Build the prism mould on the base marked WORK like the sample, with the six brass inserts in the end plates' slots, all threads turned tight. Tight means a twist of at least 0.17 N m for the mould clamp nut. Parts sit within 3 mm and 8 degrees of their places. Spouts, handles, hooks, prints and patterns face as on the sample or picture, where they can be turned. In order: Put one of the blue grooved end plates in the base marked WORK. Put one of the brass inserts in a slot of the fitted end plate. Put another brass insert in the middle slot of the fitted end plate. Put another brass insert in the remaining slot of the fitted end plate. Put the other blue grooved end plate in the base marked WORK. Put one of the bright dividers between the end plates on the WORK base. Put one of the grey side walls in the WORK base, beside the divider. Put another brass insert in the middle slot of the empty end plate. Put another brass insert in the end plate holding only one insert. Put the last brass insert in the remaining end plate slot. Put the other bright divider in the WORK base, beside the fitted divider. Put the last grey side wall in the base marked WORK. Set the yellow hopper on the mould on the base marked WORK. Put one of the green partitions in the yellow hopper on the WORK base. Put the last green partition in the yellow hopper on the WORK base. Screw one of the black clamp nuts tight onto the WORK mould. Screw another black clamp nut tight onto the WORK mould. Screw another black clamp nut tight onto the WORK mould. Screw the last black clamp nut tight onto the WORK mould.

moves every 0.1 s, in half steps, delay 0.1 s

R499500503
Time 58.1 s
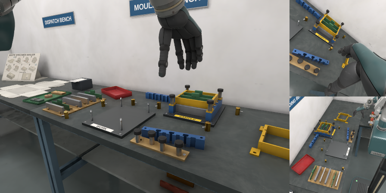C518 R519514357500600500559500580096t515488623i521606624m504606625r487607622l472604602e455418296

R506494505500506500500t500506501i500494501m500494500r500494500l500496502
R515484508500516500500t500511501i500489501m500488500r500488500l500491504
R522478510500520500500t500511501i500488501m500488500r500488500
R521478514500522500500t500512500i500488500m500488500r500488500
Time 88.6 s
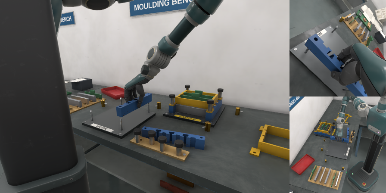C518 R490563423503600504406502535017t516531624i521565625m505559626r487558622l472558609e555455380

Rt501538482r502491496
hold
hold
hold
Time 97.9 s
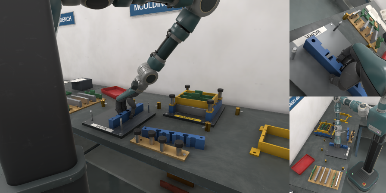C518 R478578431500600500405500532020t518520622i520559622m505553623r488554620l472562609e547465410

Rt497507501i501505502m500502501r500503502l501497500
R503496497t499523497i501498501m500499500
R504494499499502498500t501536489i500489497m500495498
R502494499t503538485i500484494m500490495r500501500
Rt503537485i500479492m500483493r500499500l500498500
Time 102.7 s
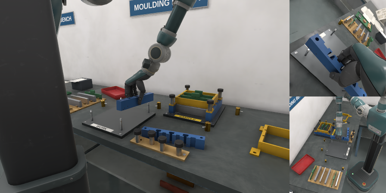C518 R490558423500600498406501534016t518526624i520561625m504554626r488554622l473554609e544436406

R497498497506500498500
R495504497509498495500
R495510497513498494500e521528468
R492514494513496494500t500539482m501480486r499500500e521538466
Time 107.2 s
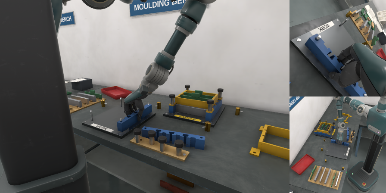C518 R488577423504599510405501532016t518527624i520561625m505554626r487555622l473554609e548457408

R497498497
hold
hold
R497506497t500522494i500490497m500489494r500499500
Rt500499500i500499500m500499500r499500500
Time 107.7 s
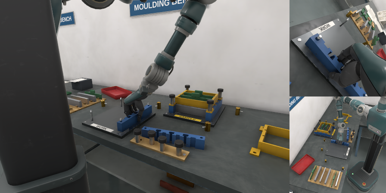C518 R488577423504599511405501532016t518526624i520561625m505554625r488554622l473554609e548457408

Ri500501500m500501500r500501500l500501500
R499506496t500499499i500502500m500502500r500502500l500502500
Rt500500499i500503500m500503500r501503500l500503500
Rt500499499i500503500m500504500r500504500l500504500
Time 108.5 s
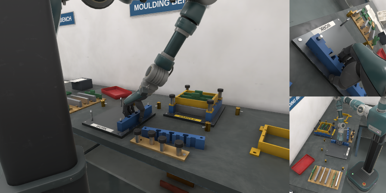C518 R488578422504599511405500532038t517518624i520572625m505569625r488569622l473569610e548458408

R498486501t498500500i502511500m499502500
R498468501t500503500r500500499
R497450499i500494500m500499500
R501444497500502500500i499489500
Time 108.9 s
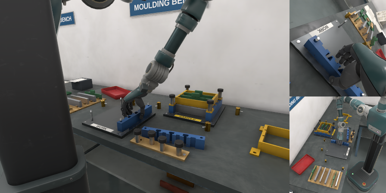C518 R488572422504599510405500532047t515518624i522585625m504575625r488575621l473577610e549452405

R521456502500512500500t500501500i499490500e507454462
R544474505500524500500i499494500e506466460
R562488510502532499500
R568494510502534499500
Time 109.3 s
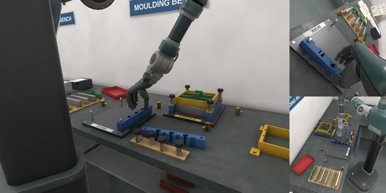C518 R495565423505599510410500543041t515519624i521575625m504575625r488575621l473577610e550445399

R555498508500528500500
R535502506500518500500
R516502503
hold
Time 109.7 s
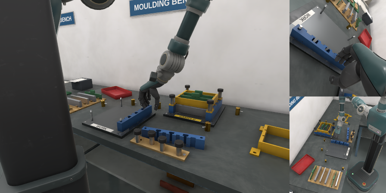C518 R506565425507599510419500558041t515519624i521574625m504575625r488575621l473577610e550441396

R497500499499502498500
hold
R496500499500500500500
hold
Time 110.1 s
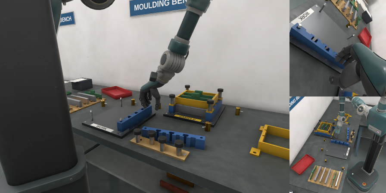C518 R506565425508599509419501559041t515519624i521574625m504575625r488575621l473577610e550441396

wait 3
R497500499
hold
hold
Ri500502501m500499500
Rt500493502i499509502m500491497r500495498l500499500
Rt500482501i497520501m501476479r501479487l503485496
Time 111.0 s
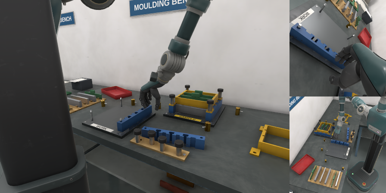C518 R506565425507599509419500559041t515519624i521575625m504575625r488575621l473577610e550441396

Rt500474499i495526498m502470459r502467467l505469482
Rt500477497i496521496m502480459r502472454l506464460
Rm501493475r501489462l504480460
Ri499504499m500498491r501498479l501494472
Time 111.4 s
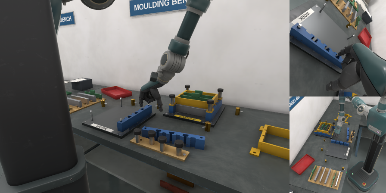C518 R506565425507599509419500559063t515494624i516601625m506544587r489541588l478544590e550441396

Rm500500495l500501488
Rt500499500m500501496r500500498
Rr500500498l500501497
Rl500500498
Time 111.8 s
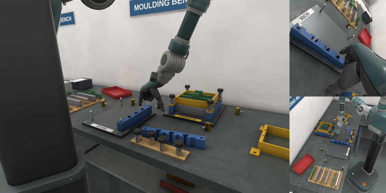C518 R506565425507599509419500559071t515488623i515606624m506543575r490540567l479539561e550441396

Rr500500499
R497492499
R497480499
R497466499
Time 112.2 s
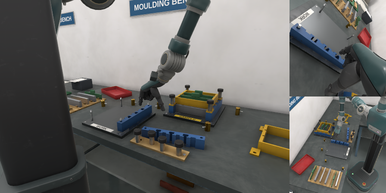C518 R507564425507599509419500559072t515488623i515605624m506544575r490540566l479539560e550441395

R496452499
R496450499
R495460497
R495476497
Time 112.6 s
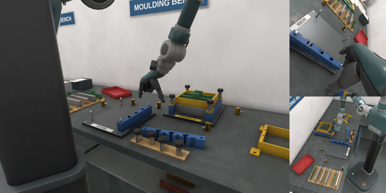C518 R507554425508599509419501559072t515488623i515605624m506544575r490540566l479539559e548430389

hold
hold
hold
hold
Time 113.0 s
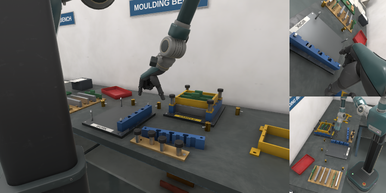C518 R507553425507599509419500559072t515488623i515605624m506544575r490540566l479539559e547429389

R487504500499500503500e504510501
R473510502495500506500e509524503
R458516505490500509500e512536511
R442522508486500515500e512548519
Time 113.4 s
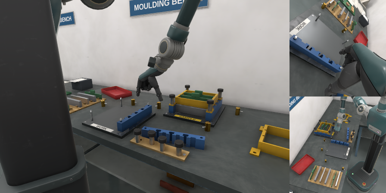C518 R503554425505600507419499559072t515488623i515605624m506544575r490540566l479539559e548431389

R426524513484500516500e512560526
R412524519482500516500e511570534
R400520523480498517500e506576540
R391516528479498513500e498578555
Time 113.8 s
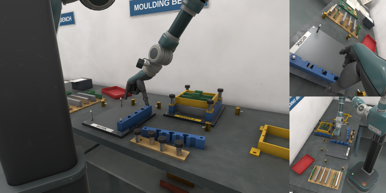C518 R488559429493600495419497559072t515488623i515605624m506544575r490540566l479539559e551443393

R387510535480496508500e491578564
R383500543481498506500
R383490549486498502500
R388480556491500497500
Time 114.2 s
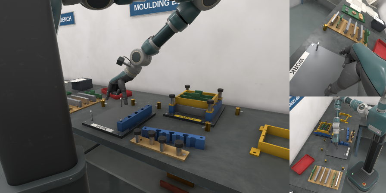C518 R464561437487597480418501557072t515488623i515605624m506544575r490540566l479539559e549460406

R392468563497502490500e450538589
R397458566503506489500e441520587
R403446572508508487500e436504585
R413440569511512488500e437492574
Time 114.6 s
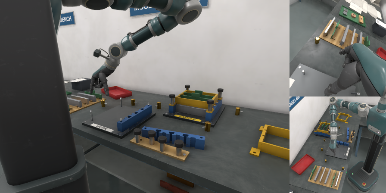C518 R440552453494598480420508560071t515488623i515605624m506544575r490540566l479539559e535468429

R424436564516514491500e438482563
R433434559518514492500e445476553
R442436550519514494500
R452442540518514497500e456472535
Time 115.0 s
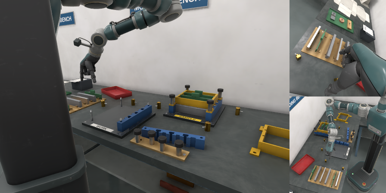C518 R427541466499600490426505567071t515488623i515605624m506544575r490540566l479539559e525465439

R463452530514512498500
R473464521510508499500
R486482509
R494492502502502499500e494492502
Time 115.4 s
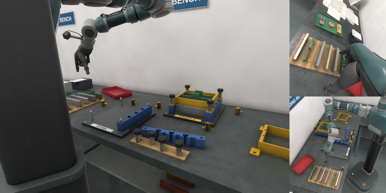C518 R420532473500600499432500573071t515488623i515605624m506544575r490540566l479539559e517461445

Re498494501
hold
hold
hold
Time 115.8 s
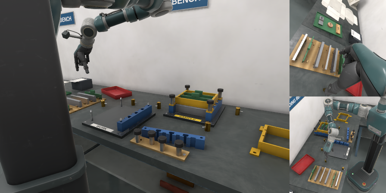C518 R420531473500600500432500573071t515488623i515605624m506544575r490540566l479539559e516460446

hold
R501500496
hold
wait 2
R518500503500502500500t500508501i500497501
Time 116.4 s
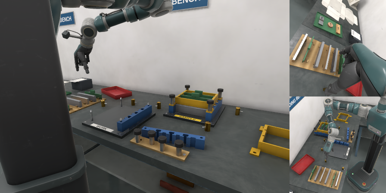C518 R420531473500600500432500573071t515488623i515605624m506544575r490540566l479539559e516460445

R541502510500506500500t500513501i500492501
R569506520502512499500t500515501i500489501
R590508526502514499500t500513500i500488500e562504449
R606508530500516500500t500513500i500487500e570502436
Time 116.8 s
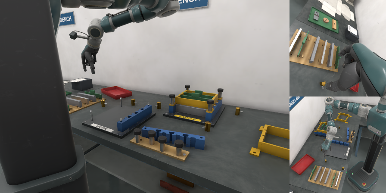C518 R434533477500600500437500578050t515504624i515593625m506544575r490540566l479539559e526461438

R614508529500520500500t500514500i500487500e570506430
R617510526500520500500t500514500i500487500e567510425
R618510524500520500500t500511500i500487500
R617510520500520500500t500501500i500497500
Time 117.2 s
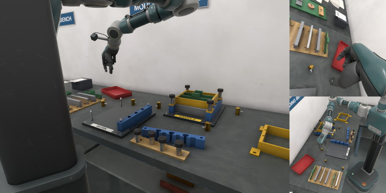C518 R459535483500600500449500586025t515520624i515577625m506544575r490540566l479539559e540462422

R618510515502520499500t501514497i501485497m500500498r500501498l500500498
R619510511502520499500t500501500i499497500m501500500r500501500l501500500
R621510506500522500500t500501500i499497500l500500501
R622510502500522500500t500507499i500493499m500500499r500499500l501500500e527510426
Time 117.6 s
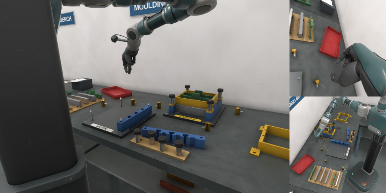C518 R481537486500600500461500592015t515526624i515569624m507544574r490541565l479539559e547463410

R621512498502522499500t502523493i503477493m500500497r500500497l500500498e525512427
R619512492502522499500t500502500i500498500m499500500r500499500l501500500e520510431
R620510488499522498500t499490503i499510503r500500501l500500501e516504436
R619510484499520498500t499484504e512504440
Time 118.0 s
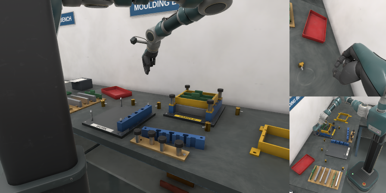C518 R507540485499600500476499597000t516536622i516559623m506543573r490540565l479539559e552465395

R617512478500520500500m500500501
R618512474500522500500
R618510469501522497500
R615510464501522497500e503502449
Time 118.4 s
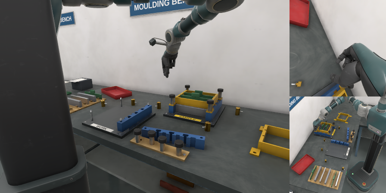C518 R532542480500600500491500600018t515524624i515570626m506544574r490540566l479539559e555465382

R613510460500522500500
R612512457500520500500
R611512453499520498500
R608512449499522498500e498508459
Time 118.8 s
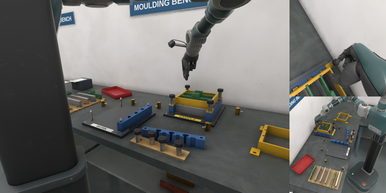C518 R560545470500600500508500600018t515523624i515570626m506544574r490540566l479539559e555465370

R606512444500522500500e496518459
R605510440500520500500
R602510439500520500500
R597512436499520498500
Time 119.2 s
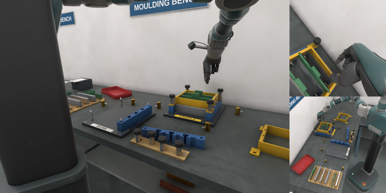C518 R580547459500600500522500598018t515523624i515570626m506544574r490540566l479539559e554467363

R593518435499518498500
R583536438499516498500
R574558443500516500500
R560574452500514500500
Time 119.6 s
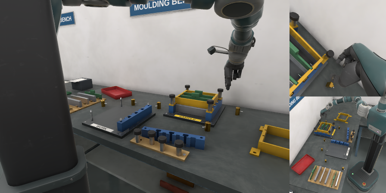C518 R599553446500600500534500594018t515523624i515570626m506544574r490540566l479539559e553472357

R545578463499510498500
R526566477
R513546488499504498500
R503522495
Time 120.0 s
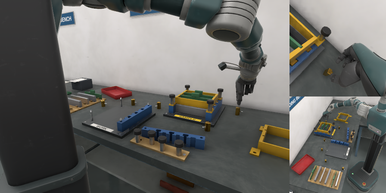C518 R608569438500600500540500592018t515523624i515570626m506544574r490540566l479539559e550487359

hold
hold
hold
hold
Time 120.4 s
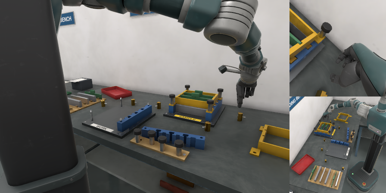C518 R608570438500600500540500591018t515523624i515570626m506544574r490540566l479539559e550487360

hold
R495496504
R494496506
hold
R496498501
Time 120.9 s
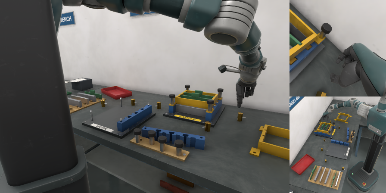C518 R608570439500600500540500591018t515523624i515570626m506544574r490540566l479539559e550487360

hold
hold
R493490490
R488482476500498500500
R483476459
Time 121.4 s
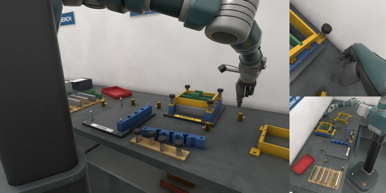C518 R608569437500600500540500592018t515523624i515570626m506544574r490540566l479539559e550486359

R477478446502496499500
R477492440
R478506444500496500500
R484518463
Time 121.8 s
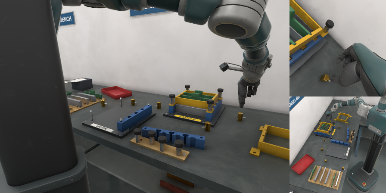C518 R604566426501600501538499592018t515523624i515570626m506544574r490540566l479539559e548483347

R491522484
R494516495
hold
hold
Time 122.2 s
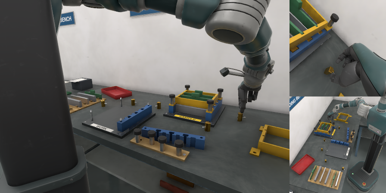C518 R602570422500600501537499593018t515523624i515570626m506544574r490540566l479539559e546486344

hold
R496498501
Rt500504500i500496500
R492506502498500501500t500506500i500494500
R490516503496500501500i500494500
R492524502t500505500i500494500
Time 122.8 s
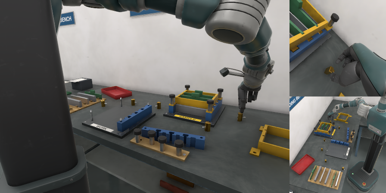C518 R602570422500600500537500593014t515526624i515567626m506544574r490540566l479539559e546486344

R496528501t500504500i501494500
R496518499t500504500i501494500
R496506499t500504500i501494500
Rt500503499i500496498
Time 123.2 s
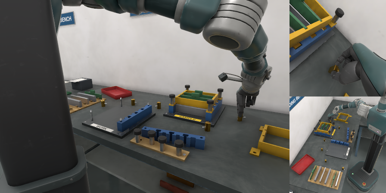C518 R601575422499600499537501593006t515531625i516561626m506544574r490540566l479539559e545489346

Rt501507498i501492497m500500498r500500498l500500499
Rt501511496i501489495m500500497r500500497l501500497
Rt501512496m500500497
Ri502488496m500500497r500500497l501501497
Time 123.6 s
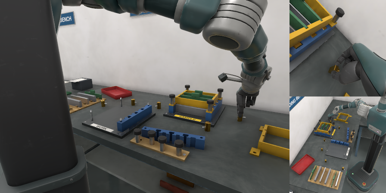C518 R601576422499600499537501593004t515532624i516559625m506544573r490540564l479539558e545489346

R496496501i502489497m500500497r500500497l501500497
R494480500500498500500m500500497
R489462499500494500500m500500497r500500497l500500498
R472442498499482498500
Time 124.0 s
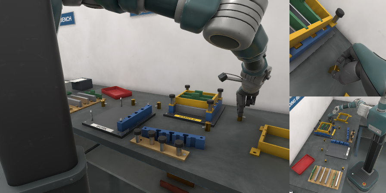C518 R601574422499600499537501593004t515532624i516559626m506544569r490540561l480539555e545488345

R451426498499468498500m500500497r500501497l500501498e499464471
R436416495500456500500e501446468
R425414494500450500500t501511497m500500497l500501498e502430472
R419416494500444500500m500500497r499501499e502426480
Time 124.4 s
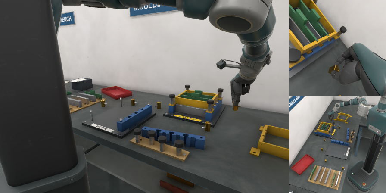C518 R593560422500600499517501599004t515532624i516559626m506544566r491541558l479540552e545479338

R413424496500440500500e504432492
R410444495501438502500e500460494
R408466495501436502500m500501499r500501499l500501499e499484496
R408486493499436503500e504486507
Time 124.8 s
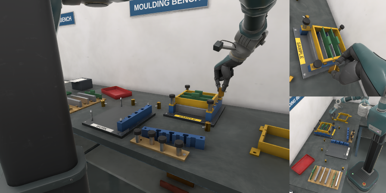C518 R575545420501600499475501597004t515532624i516559626m506544563r490541557l479541551e545464334

R406498494498434501500e512482517
R406506494498434501500e511494522
R406510496501436502500e512506524
R406512496501436502500e515496535
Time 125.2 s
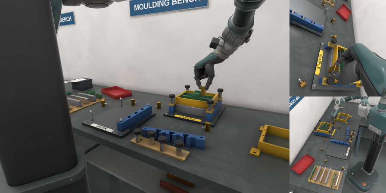C518 R557544419501600499433502575005t515532624i516559626m506545562r490542556l478542550e546461336

R408514493500436500500e519482548
R408516493498436501500
R406516494498436501500
R408514493500436500500
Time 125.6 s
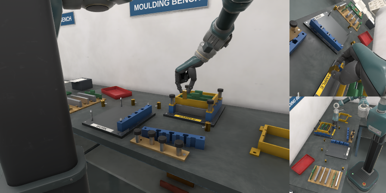C518 R535547418501600499405501531005t515532624i516559626m506545562r490542556l478542550e550459346

R408516493500436500500
R408514493498436501500
R406514494498436501500
R408516493500436500500
